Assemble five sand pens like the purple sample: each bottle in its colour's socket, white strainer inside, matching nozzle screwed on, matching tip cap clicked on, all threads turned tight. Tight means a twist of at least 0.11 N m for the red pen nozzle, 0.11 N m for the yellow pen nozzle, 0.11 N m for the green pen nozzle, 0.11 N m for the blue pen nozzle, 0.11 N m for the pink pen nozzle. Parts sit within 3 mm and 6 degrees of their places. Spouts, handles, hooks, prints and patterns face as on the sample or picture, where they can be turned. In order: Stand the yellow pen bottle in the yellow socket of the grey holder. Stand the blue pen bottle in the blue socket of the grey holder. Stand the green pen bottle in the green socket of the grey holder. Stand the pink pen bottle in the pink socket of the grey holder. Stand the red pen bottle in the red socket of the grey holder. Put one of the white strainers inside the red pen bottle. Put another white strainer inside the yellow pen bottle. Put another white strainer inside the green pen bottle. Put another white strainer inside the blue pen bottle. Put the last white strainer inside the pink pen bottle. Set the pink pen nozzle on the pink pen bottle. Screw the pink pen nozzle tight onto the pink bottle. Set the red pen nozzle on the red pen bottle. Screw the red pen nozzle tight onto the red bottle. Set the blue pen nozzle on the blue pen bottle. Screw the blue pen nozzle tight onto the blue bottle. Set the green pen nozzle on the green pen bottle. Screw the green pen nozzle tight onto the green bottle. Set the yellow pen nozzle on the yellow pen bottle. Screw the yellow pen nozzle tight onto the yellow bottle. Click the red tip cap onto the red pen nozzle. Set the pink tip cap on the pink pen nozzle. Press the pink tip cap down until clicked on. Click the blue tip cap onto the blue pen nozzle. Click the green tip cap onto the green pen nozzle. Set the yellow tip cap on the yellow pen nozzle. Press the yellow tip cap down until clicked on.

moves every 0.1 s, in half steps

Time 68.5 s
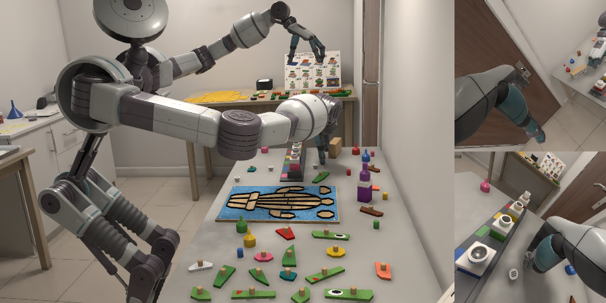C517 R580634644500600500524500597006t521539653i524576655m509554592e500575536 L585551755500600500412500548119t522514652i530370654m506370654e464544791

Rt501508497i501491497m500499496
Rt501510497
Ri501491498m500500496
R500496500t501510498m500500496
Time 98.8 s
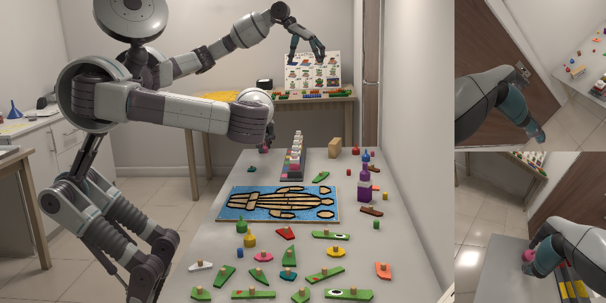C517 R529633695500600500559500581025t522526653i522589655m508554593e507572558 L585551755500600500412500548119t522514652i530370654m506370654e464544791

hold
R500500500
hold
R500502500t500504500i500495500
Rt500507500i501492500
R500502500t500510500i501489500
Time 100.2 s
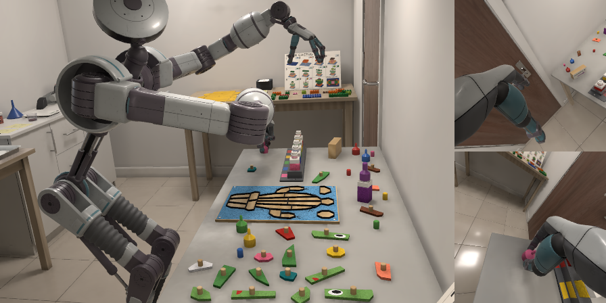C517 R529634695500600500559500581010t521535653i523578655m508554587e507572558 L585551755500600500412500548119t522514652i530370654m506370654e464544791

R502474492m500500496
R508462471500496500500m500500496e500470469
R515458444500490500500m500500496e495462442
R520456415500478500500e486458417
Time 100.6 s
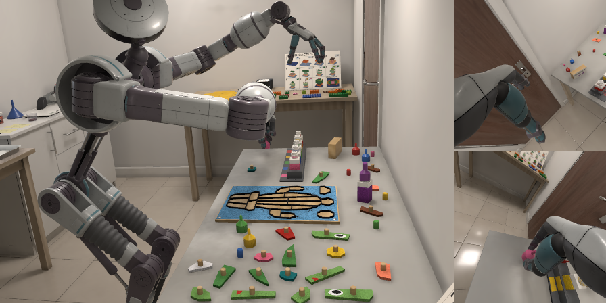C517 R531626688501600500555500584010t521536653i523578655m508554582e507568553 L585551755500600500412500548119t522514652i530370654m506370654e464544791

R524454394499462503500m500501497e477456397
R528452382499452503500e469458392
R531452378501446502500e464470400
R531454378501446502500m500501498e463486413
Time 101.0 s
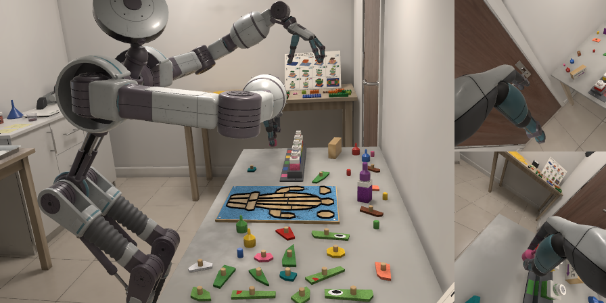C517 R537617665501600500525500597011t521536653i523578655m508555580e501560532 L585551755500600500412500548119t522514652i530370654m506370654e464544791

R531454378501444502500e464496426
R531456378498444501500
R531458378498444501500
R531460378498446501500
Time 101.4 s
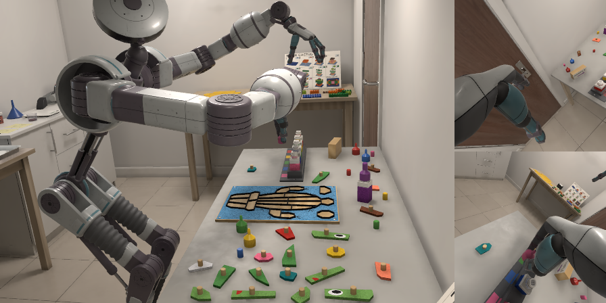C517 R543608640501600500487500599011t521536653i523578655m508556579e494560519 L585551755500600500412500548119t522514652i530370654m506370654e464544791

R530464376499446503500e482500471
R529476386498452504500e486494478
R525492400497464502500e490494483
R519512427497478502500e493500488
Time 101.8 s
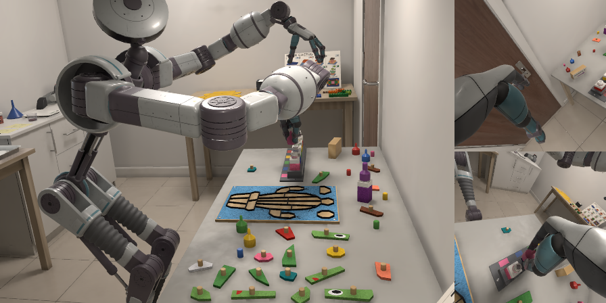C517 R548604619501600501460500591011t521536653i523578655m508556579e491560513 L585551755500600500412500548119t522514652i530370654m506370654e464544791

R512528455
R505530481498496501500
R503518493
hold
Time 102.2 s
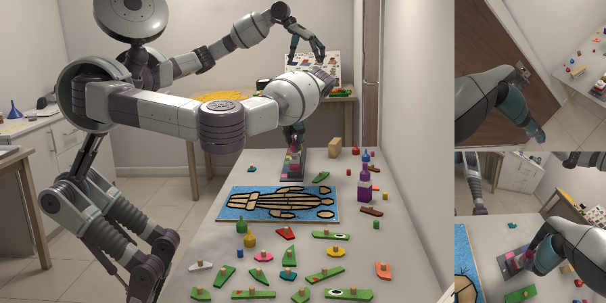C517 R550609614500600501457500590011t521536653i523578655m508556579e489562511 L585551755500600500412500548119t522514652i530370654m506370654e464544791

hold
hold
R498502501
R500508500502500503500
R499512498506500506500
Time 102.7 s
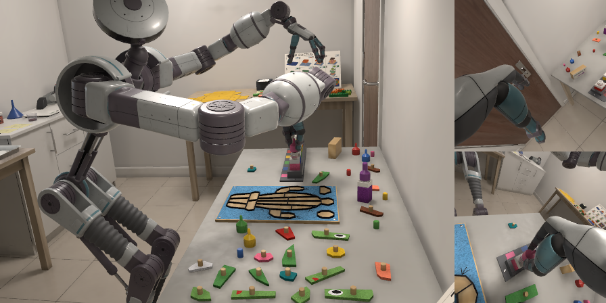C517 R549610615499600501457498590011t521536653i523578655m508556579e490563511 L585551755500600500412500548119t522514652i530370654m506370654e464544791

R499512498
R500510500
R501508502
R500510500
